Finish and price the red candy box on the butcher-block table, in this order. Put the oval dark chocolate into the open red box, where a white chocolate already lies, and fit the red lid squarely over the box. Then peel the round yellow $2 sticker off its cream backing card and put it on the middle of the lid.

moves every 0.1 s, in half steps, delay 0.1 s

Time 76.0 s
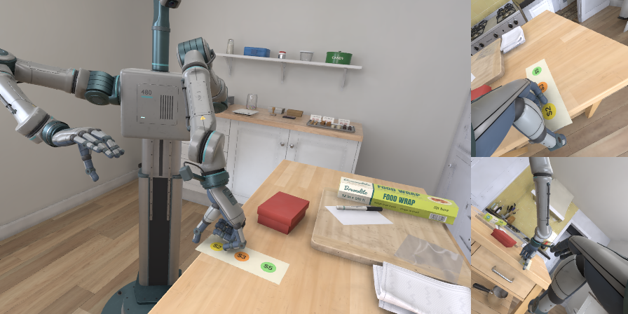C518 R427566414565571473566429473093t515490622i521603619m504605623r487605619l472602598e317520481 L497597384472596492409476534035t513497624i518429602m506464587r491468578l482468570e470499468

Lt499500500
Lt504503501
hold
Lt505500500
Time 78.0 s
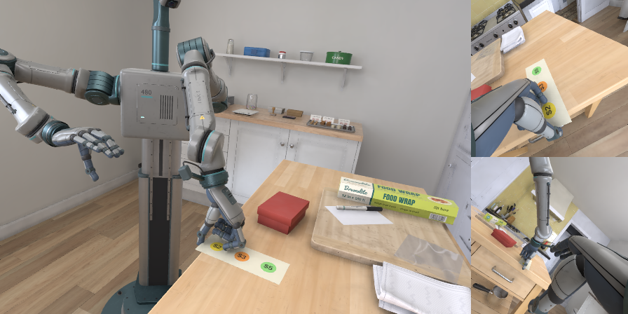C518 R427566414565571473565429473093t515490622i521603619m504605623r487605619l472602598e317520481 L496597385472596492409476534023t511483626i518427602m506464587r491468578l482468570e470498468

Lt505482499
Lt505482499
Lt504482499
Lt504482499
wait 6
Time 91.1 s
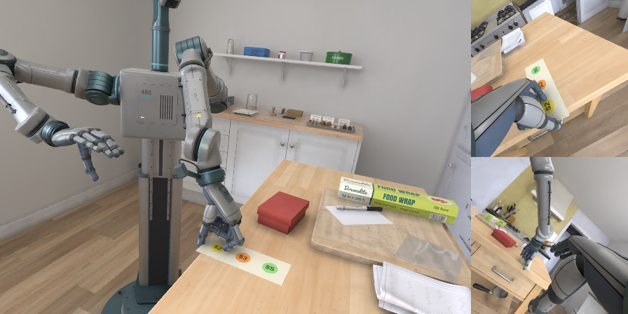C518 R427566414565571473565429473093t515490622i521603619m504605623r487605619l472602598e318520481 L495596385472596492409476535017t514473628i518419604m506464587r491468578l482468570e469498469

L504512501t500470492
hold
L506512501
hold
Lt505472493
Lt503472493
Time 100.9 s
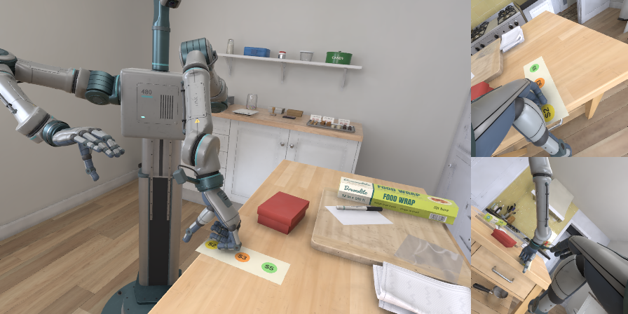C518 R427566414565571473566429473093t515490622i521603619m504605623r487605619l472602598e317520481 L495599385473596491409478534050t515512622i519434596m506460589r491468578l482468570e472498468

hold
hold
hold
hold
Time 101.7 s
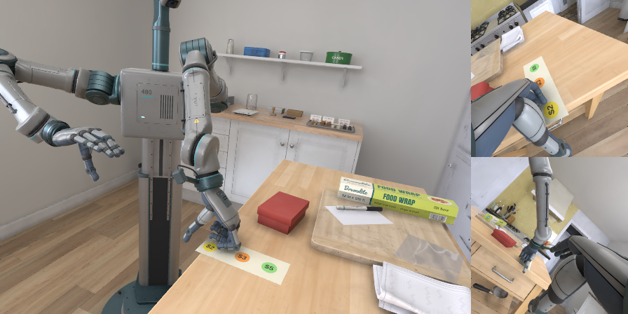C518 R427566414565571473566429473093t515490622i521603619m504605623r487605619l472602598e318520481 L494599385473596491409478534050t515512622i519434596m506460589r491468578l482468570e472498468

hold
hold
hold
hold
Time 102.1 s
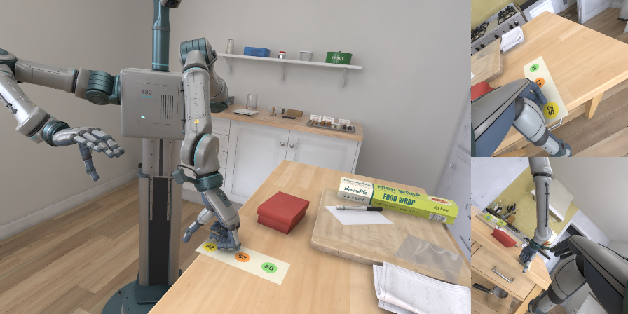C518 R427566414565571473566429473093t515490622i521603619m504605623r487605619l472602598e318520481 L494599385473596491409478534050t515512622i519434596m506460589r491468578l482468570e472498468

hold
hold
hold
hold
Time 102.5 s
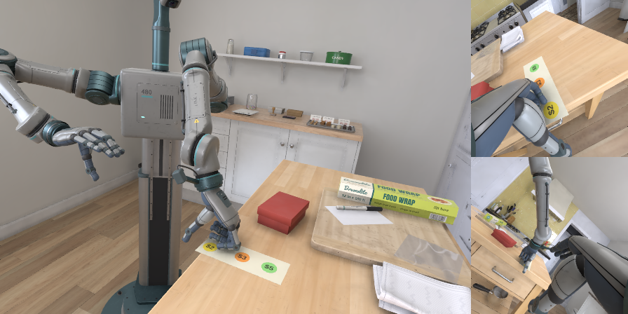C518 R427566414565571473566429473093t515490622i521603619m504605623r487605619l472602598e317520481 L494599385473596491409478534050t515512622i519434596m506460589r491468578l482468570e472498468

hold
hold
hold
hold
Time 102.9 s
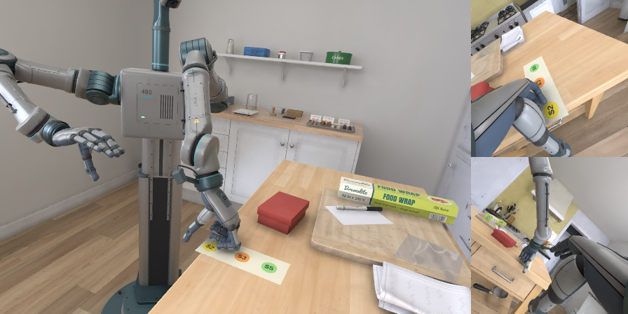C518 R427566414565571473566429473093t515490622i521603619m504605623r487605619l472602598e317520481 L494599385473596491409478534050t515512622i519434596m506460589r491468578l482468570e472498468

hold
hold
hold
hold
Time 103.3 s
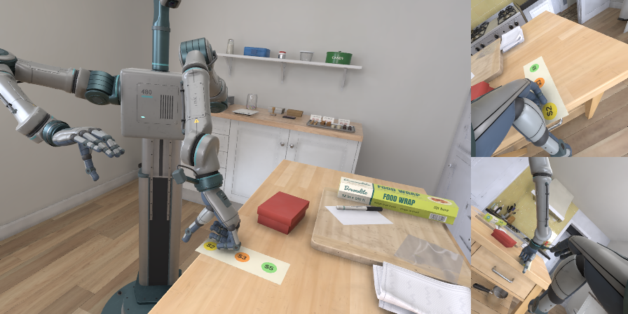C518 R427566414565571473566429473093t515490622i521603619m504605623r487605619l472602598e317520481 L494599385473596491409478534050t515512622i519434596m506460589r491468578l482468570e471498468

hold
hold
hold
hold
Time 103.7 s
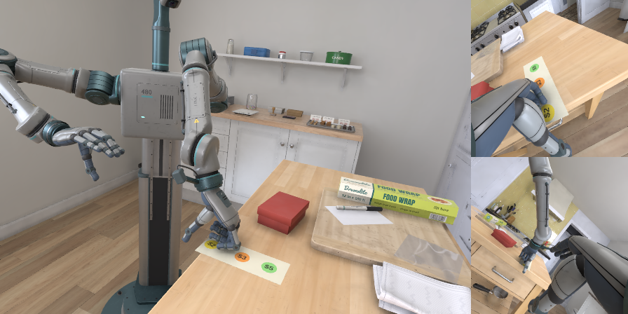C518 R427566414565571473566429473093t515490622i521603619m504605623r487605619l472602598e317520481 L494599385473596491409478534050t515512622i519434596m506460589r491468578l482468570e471498468

hold
hold
hold
hold
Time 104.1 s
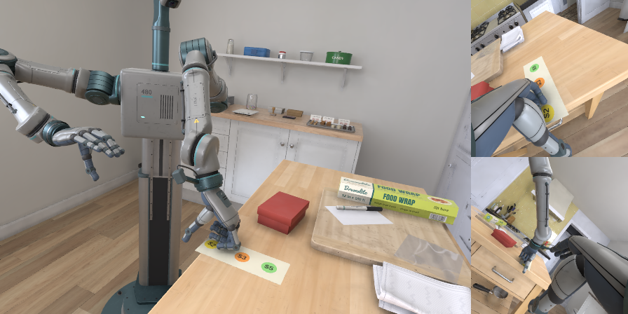C518 R427566414565571473566429473093t515490622i521603619m504605623r487605619l472602598e317520481 L494599385473596491409478534050t515512622i519434596m506460589r491468578l482468570e471498468

L494528503
L496524503
L498520500
L498518500
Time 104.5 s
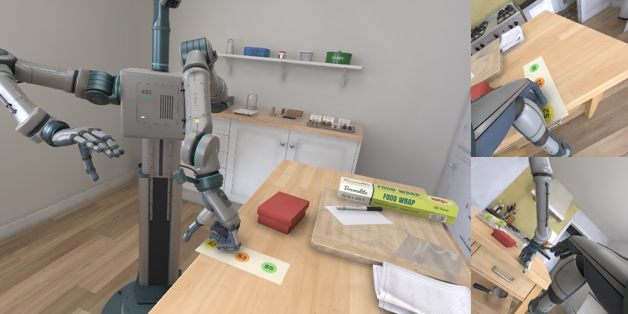C518 R427566414565571473566429473093t515490622i521603619m504605623r487605619l472602598e318520481 L494599385473596492409477534050t515512622i519434596m506460589r491468578l482468570e472498468

L498518498
L497516496
L497514494
L495514495
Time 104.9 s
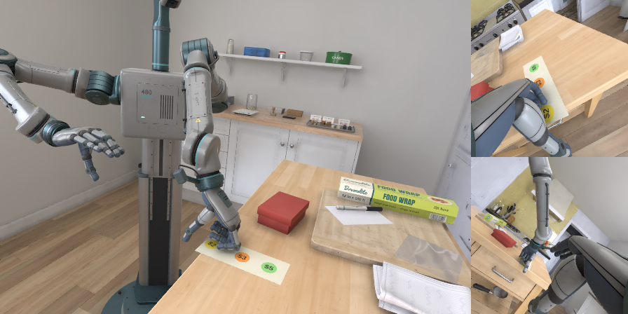C518 R427566414565571473566429473093t515490622i521603619m504605623r487605619l472602598e318520481 L494599385472596492409476534050t515512622i519434596m506461589r491468578l482468570e473498468

L495514497
L494514501
L492512503
L492512503
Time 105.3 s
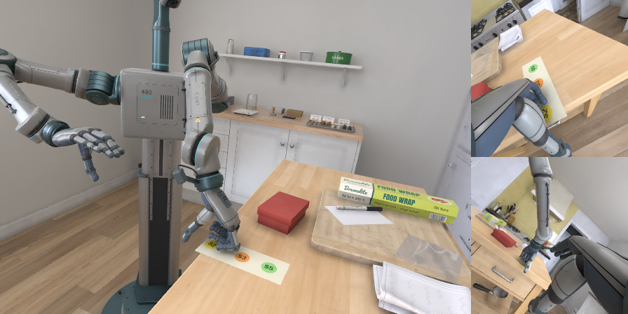C518 R427566414565571473566429473093t515490622i521603619m504605623r487605619l472602598e318519481 L494599384472596492409476534050t515512622i519433597m506461589r491468578l482468570e473498468

L492512503
hold
L495512505
L495512505
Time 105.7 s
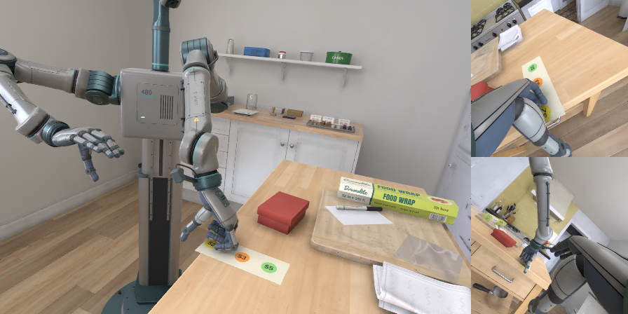C518 R427566414565571473566429473093t515490622i521603619m504605623r487605619l472602598e318519481 L493599384471596492409476534050t515512622i519433598m506461589r491468578l482468570e472498468

hold
L496514503
hold
hold
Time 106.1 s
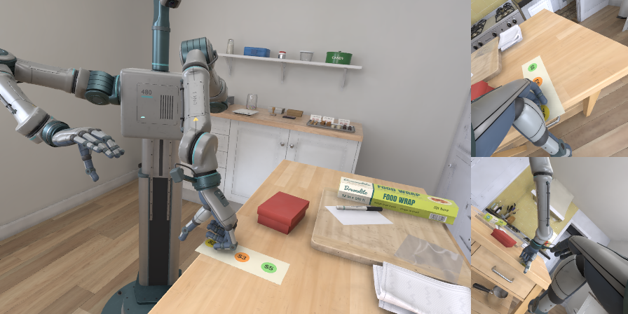C518 R427566414565571473566429473093t515490622i521603619m504605623r487605619l472602598e317519481 L492599384471596492409475534050t515512622i519432598m506461589r491468578l482468570e472498468

hold
hold
hold
hold
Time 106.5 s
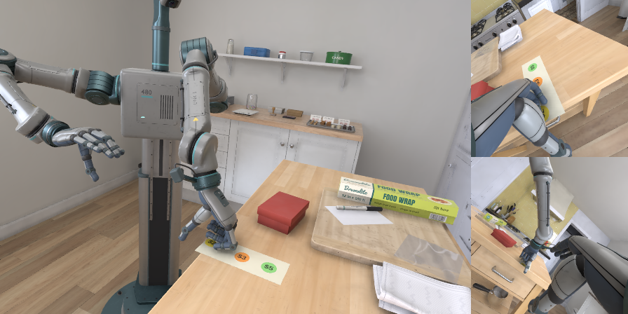C518 R427566414565571473566429473093t515490622i521603619m504605623r487605619l472602598e317519481 L492599384471596492409476534050t515512622i519433598m506461589r491468578l482468570e472498468

hold
hold
hold
hold
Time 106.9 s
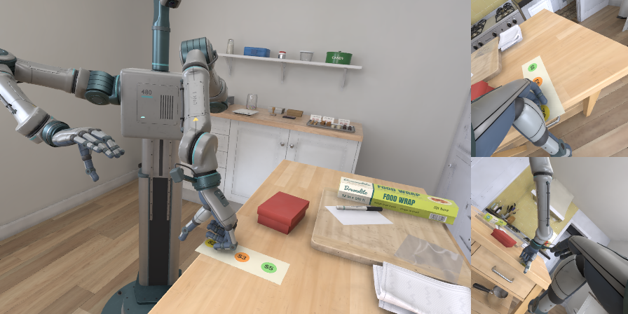C518 R427566414565571473566429473093t515490622i521603619m504605623r487605619l472602598e317520481 L492599384471596492409476534050t515512622i519433598m506461589r491468578l482468570e472498468

hold
hold
hold
hold
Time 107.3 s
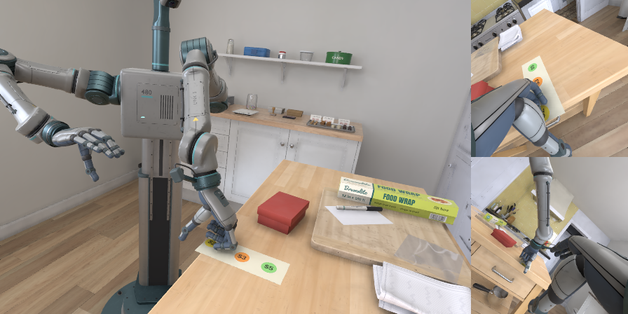C518 R427566414565571473566429473093t515490622i521603619m504605623r487605619l472602598e317520481 L492599384471596492409476534050t515512622i519433598m506461589r491468578l482468570e472498468

hold
hold
hold
hold
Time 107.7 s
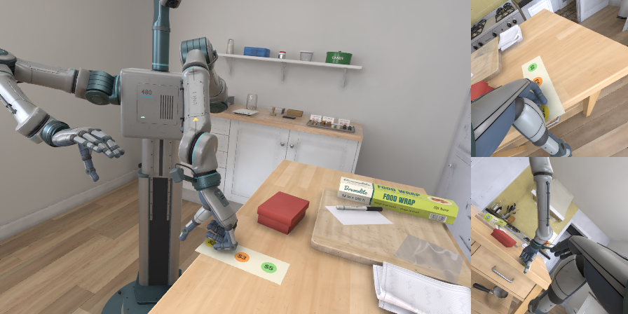C518 R427566414565571473566429473093t515490622i521603619m504605623r487605619l472602598e317520481 L492599384471596492409476534050t515512622i519433598m506461589r491468578l482468570e472498468

hold
hold
hold
hold
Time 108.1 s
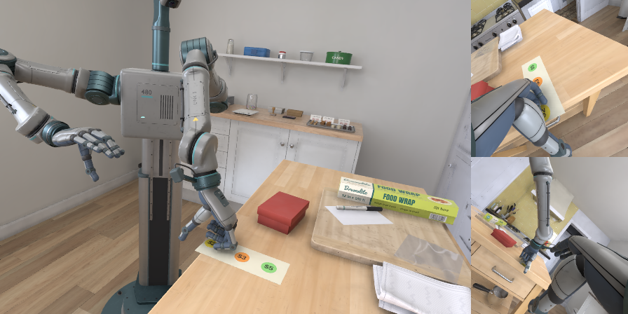C518 R427566414565571473566429473093t515490622i521603619m504605623r487605619l472602598e317520481 L492599384471596492409476534050t515512622i519433598m506461589r491468578l482468570e472498468

hold
hold
hold
hold
